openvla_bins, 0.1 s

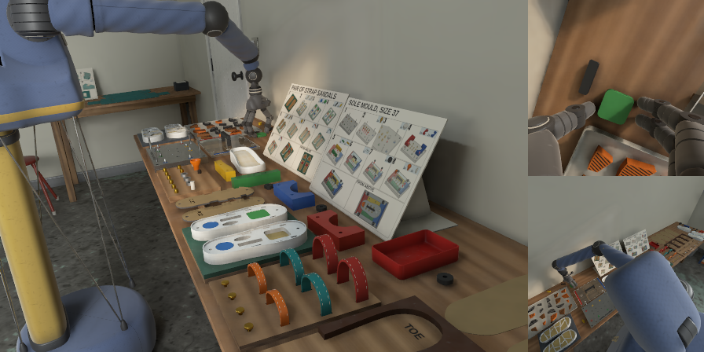R -21 -206 2134, 9 95 31, -74 28 -61, 66, tips 0 -45 173, 15 43 174, -15 43 173. Base. Camera 474, -9 -94 -32

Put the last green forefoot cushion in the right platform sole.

128 130 128 128 128 128 97 128 130 124 128 126 126 128 126 126 128 128 128
